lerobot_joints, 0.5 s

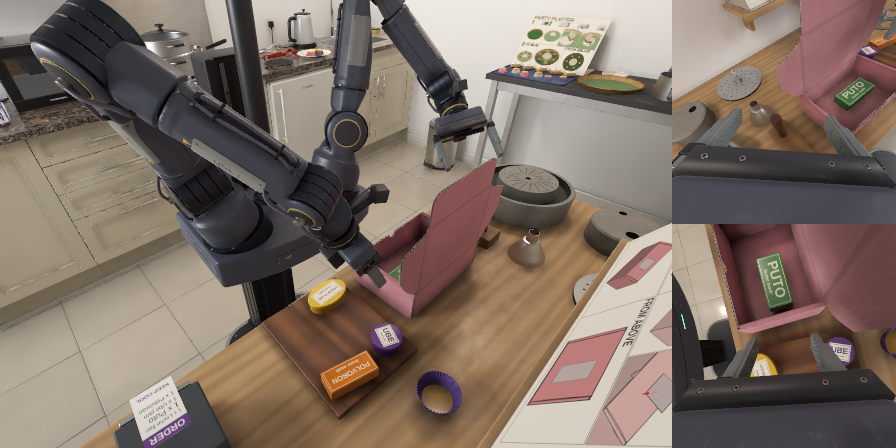R joints 3 26 22 115 -5 37 118, 401 -39 120, 3 46 -89, 99 -13 -4, 70. L joints 52 -7 -4 130 63 55 33, 355 343 198, 76 -38 -52, -57 -78 -26, 110. Torso joints 530. Base. Camera 748 -382 586, -63 50 -60, 63 77 -3
{"right_j1.pos": 3.2, "right_j2.pos": 26.3, "right_j3.pos": 22.2, "right_j4.pos": 114.6, "right_j5.pos": -5.0, "right_j6.pos": 37.1, "right_j7.pos": 118.3, "right_grip.pos": 63, "left_j1.pos": 51.8, "left_j2.pos": -7.3, "left_j3.pos": -3.5, "left_j4.pos": 130.2, "left_j5.pos": 63.0, "left_j6.pos": 54.5, "left_j7.pos": 32.6, "left_grip.pos": 100, "t1.pos": 530.1, "forward.pos": 0.0, "left.pos": 0.0, "turn_left.pos": 0.0}

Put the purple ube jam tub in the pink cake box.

{"right_j1.pos": 20.6, "right_j2.pos": 34.3, "right_j3.pos": 25.4, "right_j4.pos": 104.8, "right_j5.pos": 1.9, "right_j6.pos": 36.6, "right_j7.pos": 99.5, "right_grip.pos": 63, "left_j1.pos": 51.8, "left_j2.pos": -7.4, "left_j3.pos": -3.6, "left_j4.pos": 130.3, "left_j5.pos": 63.0, "left_j6.pos": 54.6, "left_j7.pos": 32.6, "left_grip.pos": 100, "t1.pos": 530.0, "forward.pos": 0.0, "left.pos": 0.0, "turn_left.pos": 0.0}
